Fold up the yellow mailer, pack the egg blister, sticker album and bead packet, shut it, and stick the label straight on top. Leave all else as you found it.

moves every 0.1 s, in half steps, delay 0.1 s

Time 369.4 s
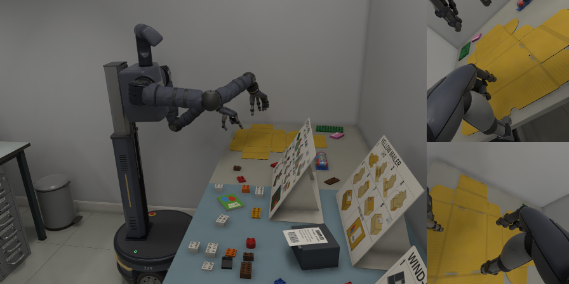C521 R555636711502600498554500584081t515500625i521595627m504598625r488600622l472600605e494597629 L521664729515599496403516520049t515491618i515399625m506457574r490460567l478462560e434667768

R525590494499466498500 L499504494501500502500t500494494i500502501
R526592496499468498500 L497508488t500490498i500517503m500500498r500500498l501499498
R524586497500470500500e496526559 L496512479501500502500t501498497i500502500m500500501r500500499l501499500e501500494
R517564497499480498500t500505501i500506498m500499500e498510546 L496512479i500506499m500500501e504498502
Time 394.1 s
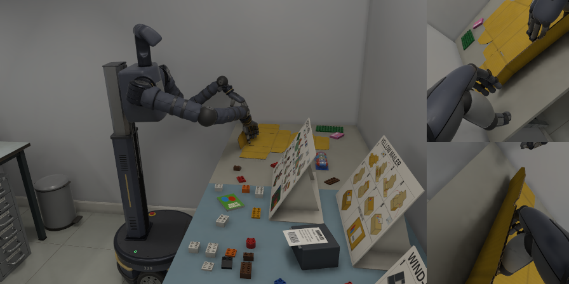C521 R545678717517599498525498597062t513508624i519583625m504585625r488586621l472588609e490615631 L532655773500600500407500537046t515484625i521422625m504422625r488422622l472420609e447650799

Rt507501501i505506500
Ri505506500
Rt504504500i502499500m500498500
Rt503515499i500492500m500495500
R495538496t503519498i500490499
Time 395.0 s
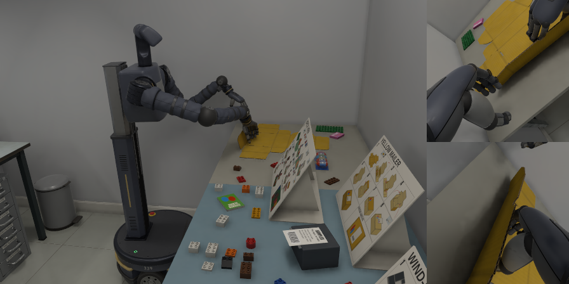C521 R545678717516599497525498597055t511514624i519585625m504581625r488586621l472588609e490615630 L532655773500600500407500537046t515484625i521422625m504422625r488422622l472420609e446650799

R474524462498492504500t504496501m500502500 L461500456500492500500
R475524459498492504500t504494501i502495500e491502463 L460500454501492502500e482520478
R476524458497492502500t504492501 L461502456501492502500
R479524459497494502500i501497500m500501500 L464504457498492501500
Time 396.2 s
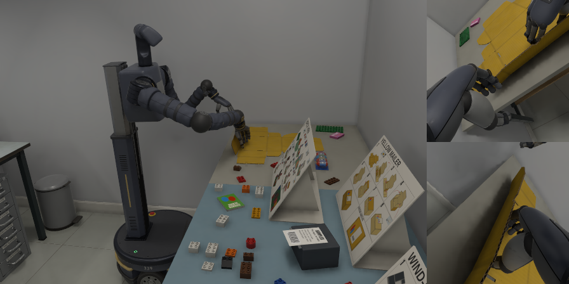C521 R532678698517599500510498599053t512519623i519588625m504585625r488586621l472588609e483615608 L510655751501600500403501523046t515484625i521422625m504422625r488422622l472420609e437658790

hold
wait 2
L501500497
hold
Rt504491501 L501500497
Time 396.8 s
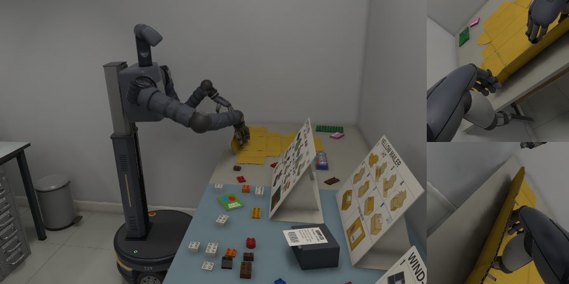C521 R532678697517599500510498599053t511518623i519588625m504585625r488586621l472588609e483615607 L510655750500600500403500523046t515484625i521422625m504422625r488422622l472420609e437658790

hold
hold
R499532494 L529504520500508500500
R501540497 L553514540500516500500
L555538539501516502500
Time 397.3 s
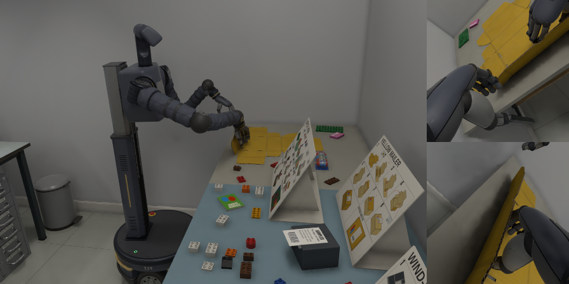C521 R532678698517599501510498599054t511517623i519587625m504585625r488586621l472588609e483615608 L514655753501600500404501527046t515484625i521422625m504422625r488422622l472420609e438658791

R500542493 L545560524499510503500
L549558507
L555542494t500504500i500497500m500497500r500497500l501497500
L562524485
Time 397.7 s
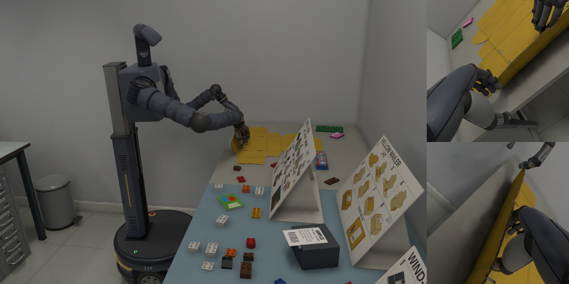C521 R532678698517599501510498599055t512515623i519585625m504585625r488586621l472588609e483615608 L524664757500600500406500533045t515484625i521425625m504423625r488422622l472420609e438656793

L561524476501500502500i500493500
L558512461i500493500m500497500r500498500l500498500
L548502449m500499500r500499500l500499500
L531500436i501496500
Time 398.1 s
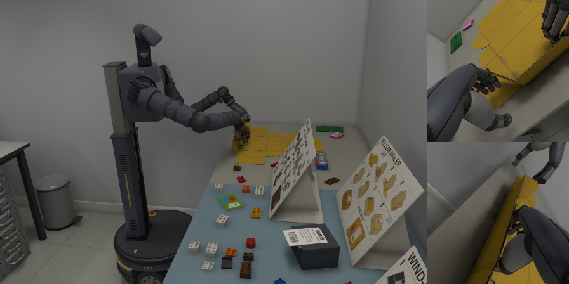C521 R532678698517599501510498599056t512514623i520584625m504585625r488586621l472588609e483615608 L535667751500600500406500533054t515487625i521418625m504419625r488418622l473416609e447656788

L516502434t500497499i501503500m500503500r500503500l500503500e525508454
L504504441t500489499i500506500
L496504451t501476496i500513499m500506499r500505500l500505500
L492502465t503464490i499519497m500510498r500504500
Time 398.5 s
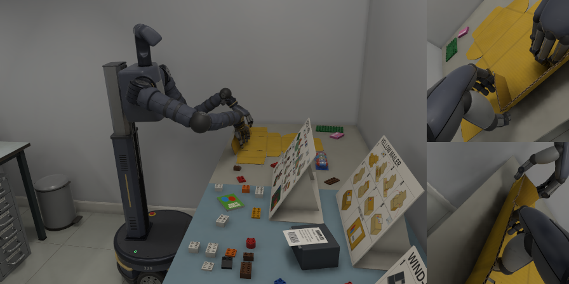C521 R532678698517599501510498599056t512515623i520585625m504585625r488586621l472588609e483615608 L536667738500600500406500533045t515482624i521421625m504421625r488421622l473419609e453658779

L493502474t504459484i500523495m500513497r500505500l500505500
L496500479t504468486i500516496m500508498l500503500
L498500482t504478491i500513497m500510499r500509500l500509500
L499498484t503490497i500506499m500506500r500510500l500510500
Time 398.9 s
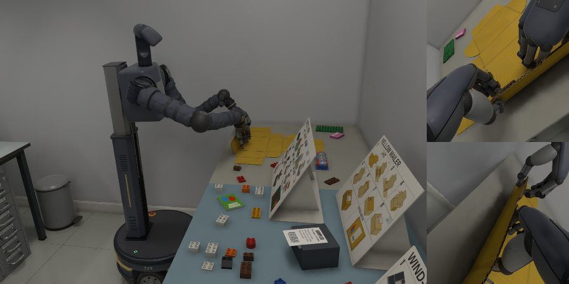C521 R533678698516599500511498599056t513513623i518584625m504585625r488586621l472588609e483615609 L534667734500600501405500533007t514458619i521438623m504433622r488426622l473424609e452659776

L498498482t504494499m500504501r500510500l500510500
L498498482t503496500i500504500r500507500l500507500
L499500487t503494499i500506499m500501501r500505500
L500502488t502492498
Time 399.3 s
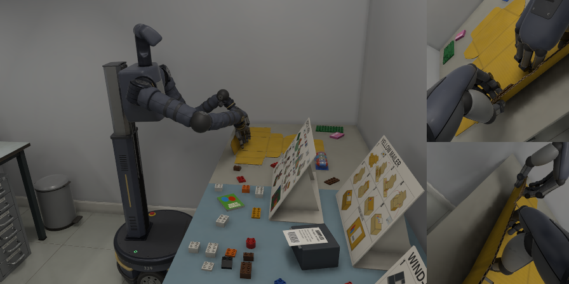C521 R533678698517599500511498599056t513514623i518584625m504585625r488586621l472588609e483615609 L533667732501600500405501533007t515461622i520438624m504438623r488437622l472436609e452659776

L501504490t503487495i500509497m500503499r500502500l500502500
L501504490t504476488i500515495m501506498l500502500
R494542490498496504500 L501502490t504481491i500512496m500504498l500501500
L502502492t501494498i500504499m500499500l500499500
